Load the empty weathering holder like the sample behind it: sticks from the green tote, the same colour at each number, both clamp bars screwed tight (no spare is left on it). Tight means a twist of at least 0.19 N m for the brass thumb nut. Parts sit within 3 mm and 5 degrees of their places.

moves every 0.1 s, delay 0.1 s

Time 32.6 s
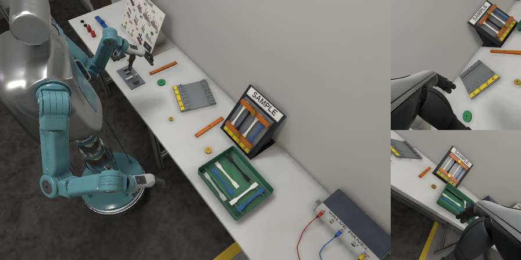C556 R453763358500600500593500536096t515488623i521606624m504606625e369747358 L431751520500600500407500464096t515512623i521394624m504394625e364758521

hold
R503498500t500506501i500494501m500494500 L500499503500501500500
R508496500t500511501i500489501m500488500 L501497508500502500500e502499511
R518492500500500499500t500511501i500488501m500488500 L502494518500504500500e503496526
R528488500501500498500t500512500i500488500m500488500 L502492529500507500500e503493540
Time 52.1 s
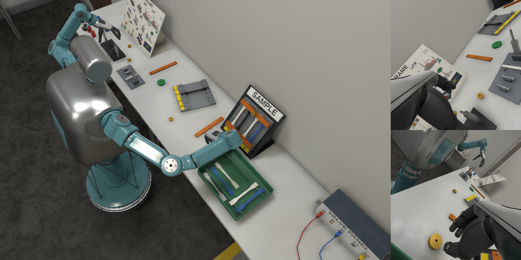C556 R521798426496600506442493581021t515529624i521565626m504564625e476768386 L371776606500600500404500473096t515512623i521394624m504394625e299777582

R504498482
R502500492
hold
R500500500
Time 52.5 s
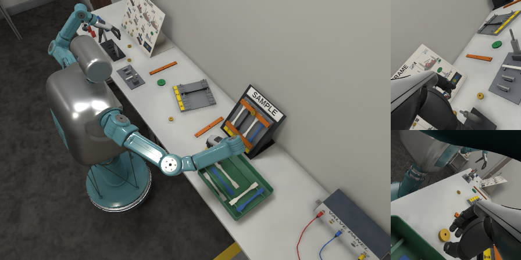C556 R522798421496600505441494580021t515529624i521565626m504564625e476767386 L371776606500600500404500473096t515512623i521394624m504394625e299777582

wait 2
B500497500
B500488500
B500475500
B500462500
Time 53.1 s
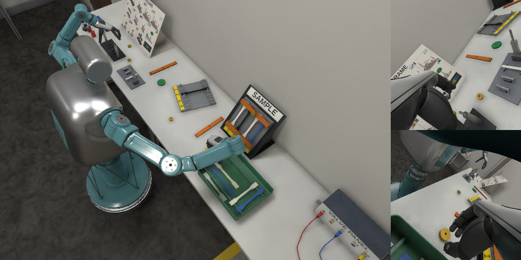C556 R523797420497600504441494580021t515529624i521565626m504564625e477767385 L372777605500600500404500473096t515512623i521394624m504394625e300777581

B501451500
B501444501
B501439501
B501438501
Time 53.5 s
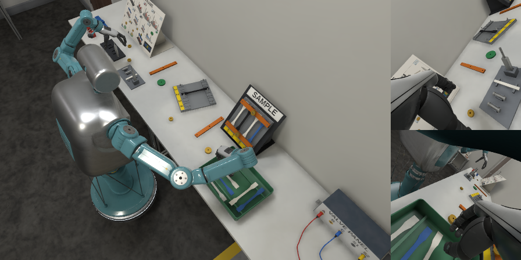C556 R537798401496600505441494580021t515529624i521565626m504564625e493767363 L385777585500600500404500473096t515512623i521394624m504394625e316777559

B501440500
B500445500
B500453500
B501463501
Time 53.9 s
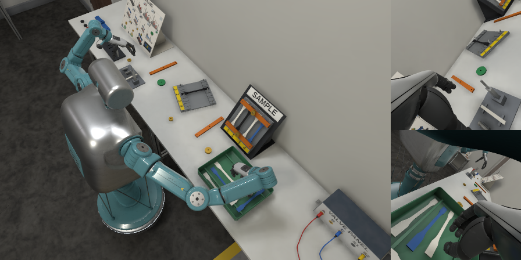C556 R553798381496600505441494580021t515529624i521565626m504564625e508767344 L401776564500600500404500473096t515512623i521394624m504394625e330777539

R499499501 B501475500
B500488500
hold
hold
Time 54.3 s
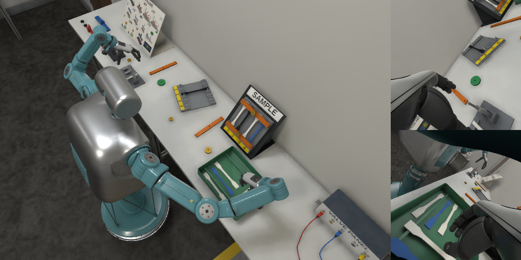C556 R558798373496600505441494580021t515529624i521565626m504564625e512767338 L406776557500600500404500473096t515512623i521394624m504394625e334777534

hold
hold
hold
hold
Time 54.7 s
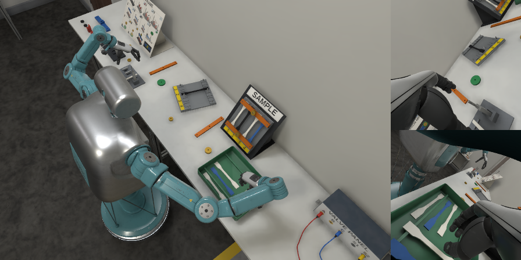C556 R558798374496600505441494580021t515529624i521565626m504564625e512767338 L406776557500600500404500473096t515512623i521394624m504394625e334777534

R500503500
R500507499
R499513498
R498519497
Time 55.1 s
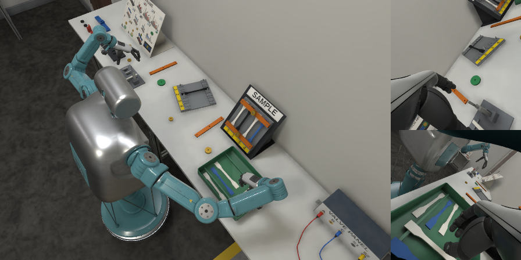C556 R558801373496600505441494580021t515529624i521565626m504564625e511767337 L406776557500600500404500473096t515512623i521394624m504394625e334777534

R498524497500500499500
R499525498
R500522499
R500518500
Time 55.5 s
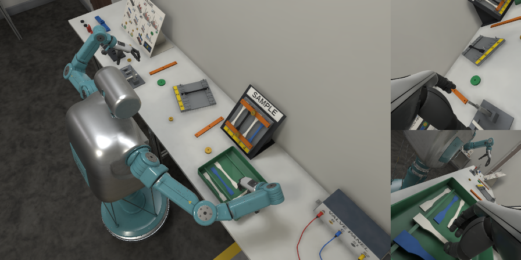C556 R557810372497600505441494580021t515529624i521565626m504564625e509770336 L406776557500600500404500473096t515512623i521394624m504394625e334777534

R500512500
R500507500
R500503500
hold
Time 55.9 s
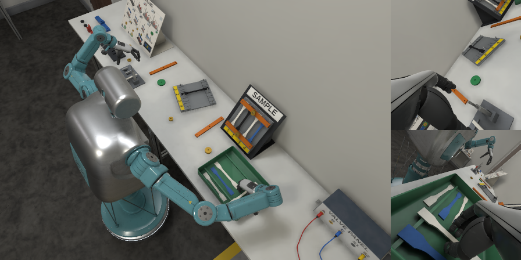C556 R557814372497600505441494580021t515529624i521565626m504564625e509771336 L406776557500600500404500473096t515512623i521394624m504394625e334777534

hold
Rt500504500i500493500m500495500
hold
Rt500504500i500493499m500495500
Rt500504500i500493499m500494500
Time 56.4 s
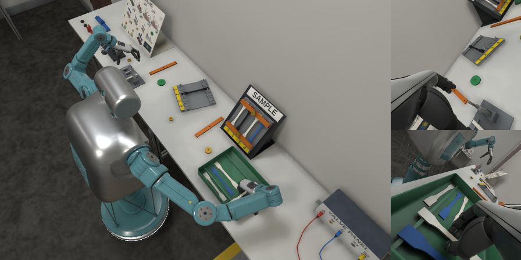C556 R557814372497600505441495580012t515532624i522559626m504560625e509771336 L406776557500600500404500473096t515512623i521394624m504394625e334777534

Rt500504500i500494500m500495500
Rt500504500m500494500
Rt500501500i499499500m500499500
Rt501505498i499497498m500498498
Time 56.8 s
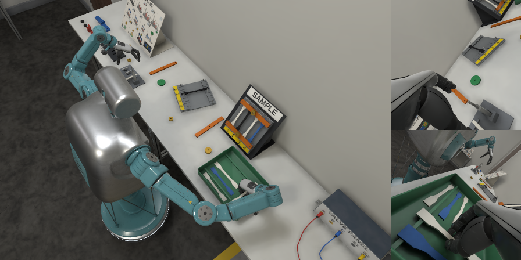C556 R557814372497600505441495580007t515533625i522555626m504555626e509771336 L406776557500600500404500473096t515512623i521394624m504394625e334777534

Rt501507498i499496498
Rt501508498i500495498m501497499
hold
hold
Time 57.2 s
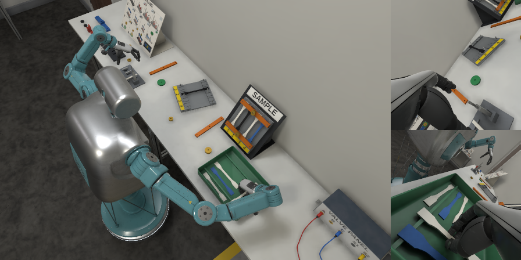C556 R557814372497600505441495580006t515534624i521555626m504555626e509771336 L406776557500600500404500473096t515512623i521394624m504394625e334777534

hold
R500497500
R500493500
R500484500
R500475500
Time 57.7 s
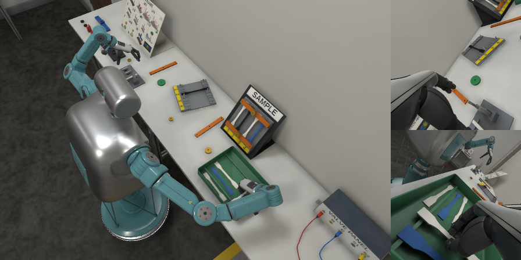C556 R557812372497600505441495580006t515534625i521555626m505555626e509770336 L406776557500600500404500473096t515512623i521394624m504394625e334777534

R500464500
R500456501
R499455504e506484504
R497458510500501500500e505480502
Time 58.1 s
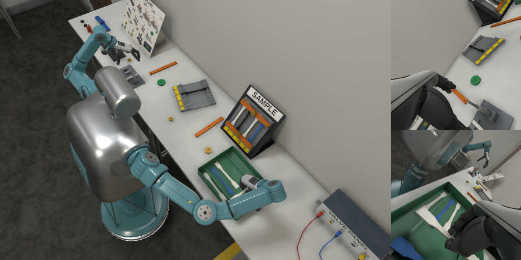C556 R557796373497600505441495580006t515534625i522555626m505555626e511765337 L406776557500600500404500473096t515512623i521394624m504394625e334777534

R492466520500502500500e501484499
R488476531500502501500e502492502
R485486542500503501500
R483492550500503500500
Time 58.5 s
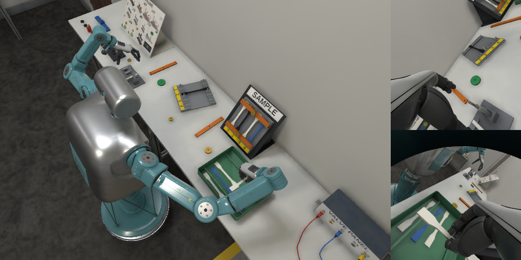C556 R554784380497600504442495582006t515534625i521555626m505555626e512761337 L406776557500600500404500473096t515512623i521394624m504394625e334777534

R481494553501503500500
R481495553501503500500
R481496553501504501500
R481497554501504501500
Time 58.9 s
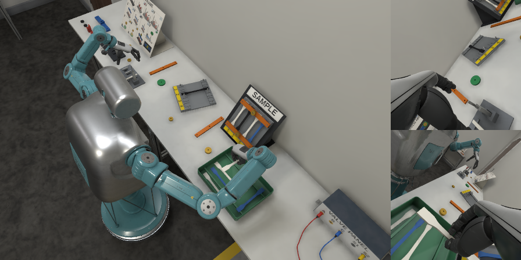C556 R546781404498600504446495584006t515534625i522555626m505555626e515764344 L406776557500600500404500473096t515512623i521394624m504394625e334777534

R481499554501504500500
R481500554501503500500e511504526
R481500554501503500500e511502529
R481500554501504500500
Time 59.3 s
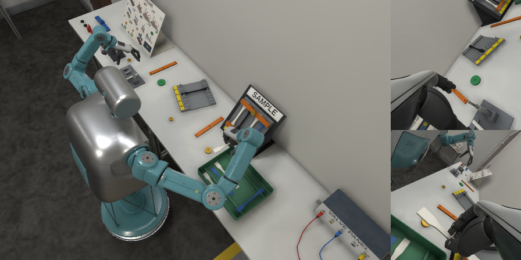C556 R538780427497600504451495587006t515534625i522555626m505555626e520765355 L406776557500600500404500473096t515512623i521394624m504394625e334777534

R480500553501504500500
R480500553501503500500
R481500554501503500500
R481500554500504500500
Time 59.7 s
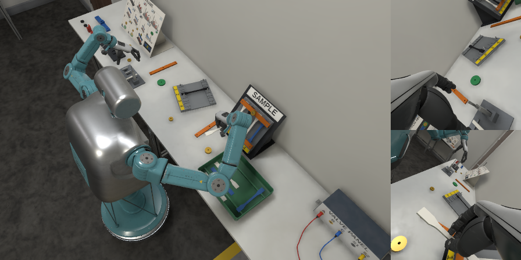C556 R530780450497600505455495589006t515534625i522555626m505555626e524767371 L406776557500600500404500473096t515512623i521394624m504394625e334777534

R481500553500504500500
R481500553501504500500e500495541
R481502553501503500500
R482505552501503500500
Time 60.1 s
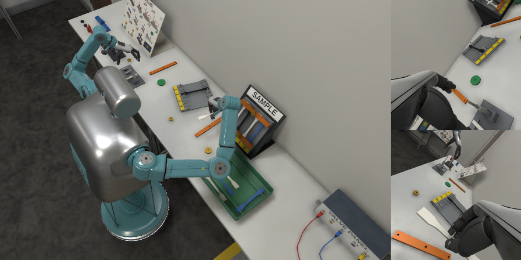C556 R522780472497600505460495592006t515534625i522555626m505555626e524765389 L406776557500600500404500473096t515512623i521394624m504394625e334777534

R482511551501504500500
R483517549501504500500
R483523547501504499500
R484527547500504499500
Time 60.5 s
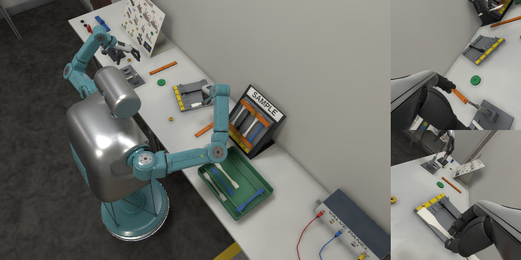C556 R514785493497600505465494593006t515534625i522555626m505555626e520766406 L406776557500600500404500473096t515512623i521394624m504394625e334777534

R484529546500503500500
R484529545501503500500
R486527541501503500500
R488523535501503499500e482501527
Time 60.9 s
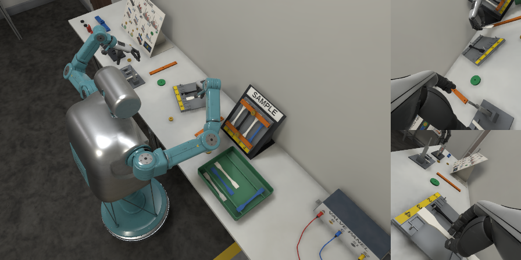C556 R507797513497600505469494595006t515534625i522555626m505555626e511769421 L406776557500600500404500473096t515512623i521394624m504394625e334777534

R492517525
R496511516501502499500
R499506507500501500500
hold
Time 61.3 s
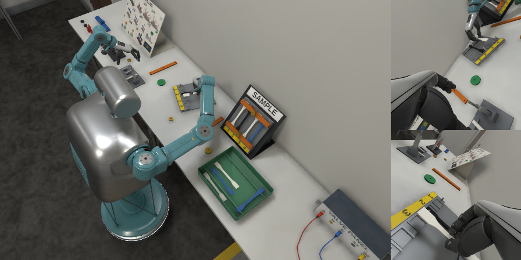C556 R504803522498600506472494596006t515534625i522555626m505555626e507769427 L406776557500600500404500473096t515512623i521394624m504394625e334777534

hold
hold
R500503500
R500507500501500499500
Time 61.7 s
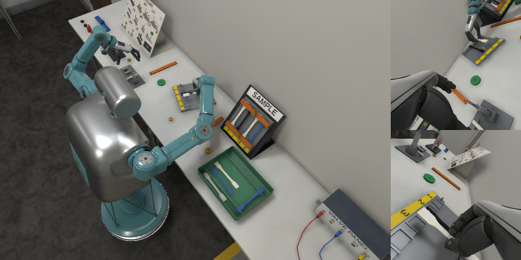C556 R504804522498600505472494596006t515534625i522555626m505555626e506769428 L406776557500600500404500473096t515512623i521394624m504394625e334777534

R501512500
R501515500501500498500
R501516500
R500514500
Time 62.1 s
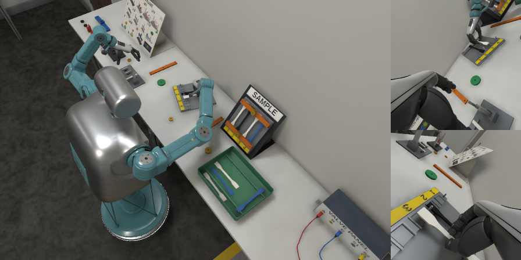C556 R504809523500600507472493596006t515534625i522555626m505555626e506773427 L406776557500600500404500473096t515512623i521394624m504394625e334777534

R499511500
R499507500
R499504499
R499502499
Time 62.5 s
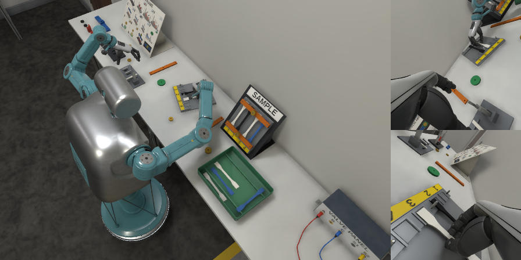C556 R504813522500600507472493596006t515534625i522555626m505555626e506774426 L406776557500600500404500473096t515512623i521394624m504394625e334777534

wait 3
Rt500503499i500498499m500498499
Rt501500500i500499500m500499500
Rt500499500i500501500m500501500
Rt500499500i500502500m500502500
Rt500498500i500503500m500503500
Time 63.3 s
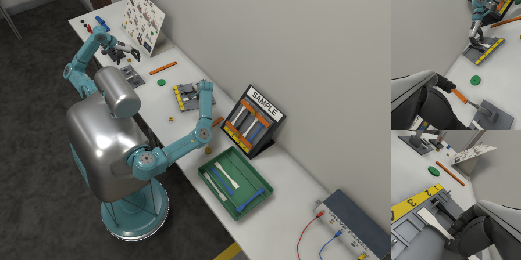C556 R503813522500600507472493596009t515532625i522556626m505556626e506775426 L406776557500600500404500473096t515512623i521394624m504394625e334777534

Rt500497500i500503500m500503500
Rt500496500i500503500m500503500
Rt500496500
Rt500496500
